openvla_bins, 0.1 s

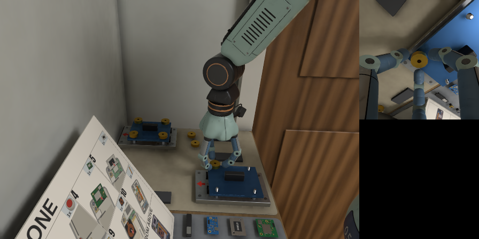R 94 109 737, -1 87 50, 24 49 -84, 34, tips 0 -25 147, 22 12 147, -22 12 147. Base. Camera 519, 2 -86 -50

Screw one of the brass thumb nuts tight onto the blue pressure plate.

128 129 128 129 93 108 60 128 128 128 128 128 128 128 128 128 128 128 128
